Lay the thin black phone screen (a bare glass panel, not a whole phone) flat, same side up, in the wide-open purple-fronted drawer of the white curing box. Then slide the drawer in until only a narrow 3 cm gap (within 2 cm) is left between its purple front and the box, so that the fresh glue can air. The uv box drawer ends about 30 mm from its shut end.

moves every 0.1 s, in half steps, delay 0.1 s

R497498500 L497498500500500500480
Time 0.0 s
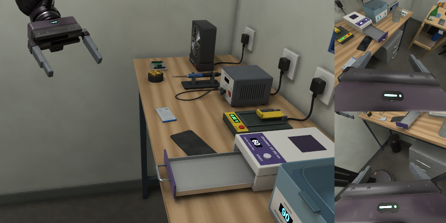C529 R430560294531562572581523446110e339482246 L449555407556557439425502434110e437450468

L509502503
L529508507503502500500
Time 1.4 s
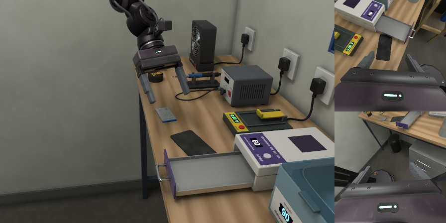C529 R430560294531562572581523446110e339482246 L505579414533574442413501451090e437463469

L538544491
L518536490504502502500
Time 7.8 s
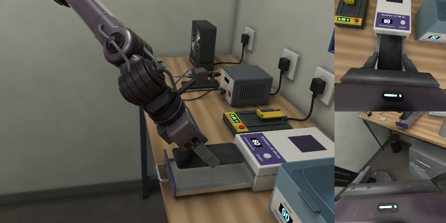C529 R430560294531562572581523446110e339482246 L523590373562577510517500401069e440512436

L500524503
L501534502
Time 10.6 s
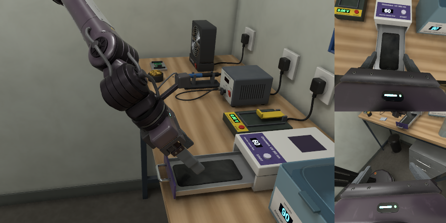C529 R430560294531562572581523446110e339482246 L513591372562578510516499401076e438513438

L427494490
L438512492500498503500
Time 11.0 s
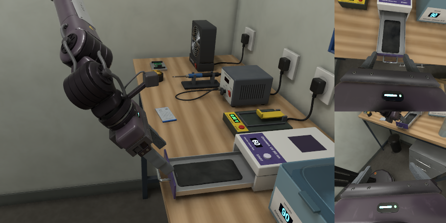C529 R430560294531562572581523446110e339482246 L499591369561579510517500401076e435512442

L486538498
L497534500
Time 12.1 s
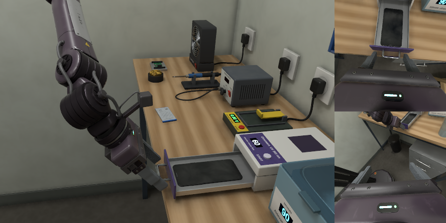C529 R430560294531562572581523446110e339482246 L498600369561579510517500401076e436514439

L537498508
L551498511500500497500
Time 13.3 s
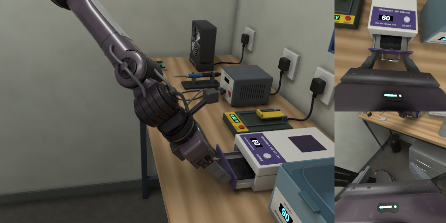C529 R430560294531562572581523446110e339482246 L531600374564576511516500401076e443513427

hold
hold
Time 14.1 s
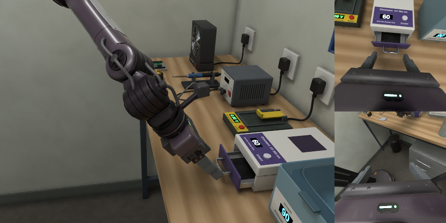C529 R430560294531562572581523446110e339482246 L524596373564576510515500401080e441512434

L448446492
L459450494
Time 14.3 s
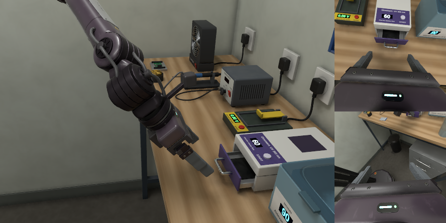C529 R430560294531562572581523446110e339482246 L517590372564576510515500401109e440511438

L469458495
L479470498
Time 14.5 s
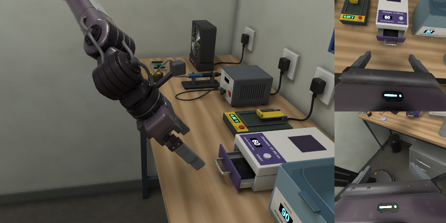C529 R430560294531562572581523446110e339482246 L513584372564576510515500401110e438510441

L487484499
hold
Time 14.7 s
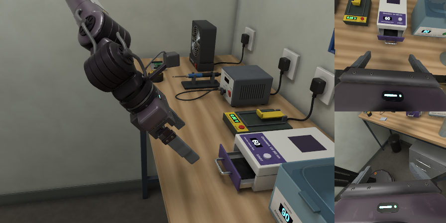C529 R430560294531562572581523446110e339482246 L511581371564576510515500401110e438510443

hold
hold
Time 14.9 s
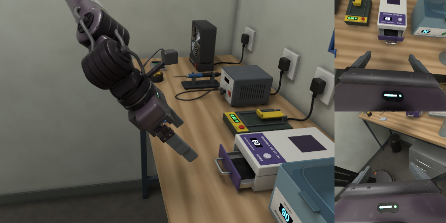C529 R430560294531562572581523446110e339482246 L510580371564576510515500401110e437510443

hold
hold
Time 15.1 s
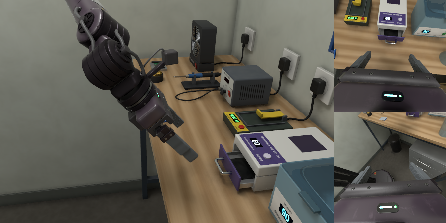C529 R430560294531562572581523446110e339482246 L510580371564576510516500401110e437510443

hold
hold
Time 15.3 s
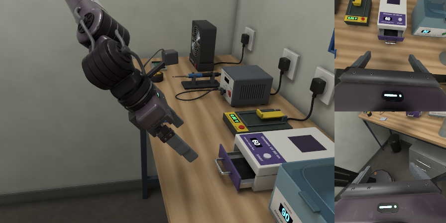C529 R430560294531562572581523446110e339482246 L510580371564576510516500401110e437510443

hold
hold
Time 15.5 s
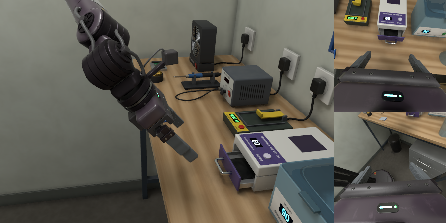C529 R430560294531562572581523446110e339482246 L510580371564576510515500401110e437510443

done
